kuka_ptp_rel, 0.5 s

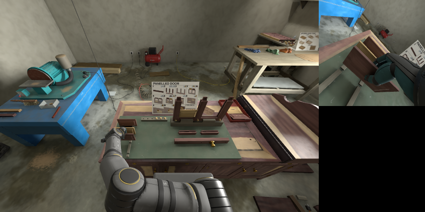R joints -94 67 -54 85 30 29 46, 416 409 110, -1 1 -100, 100 1 -1, 11, tips 13 28 104, 18 52 103, 3 52 102. Torso joints 582. Base. Head 0 45. Camera 20 161 807, 71 0 -71, 0 -100 0

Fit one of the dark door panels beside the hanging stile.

PTP_REL {A1 12.90, A2 -29.16, A3 5.94, A4 24.65, A5 -3.87, A6 -13.51, A7 -23.41}
GRIP(0.0)
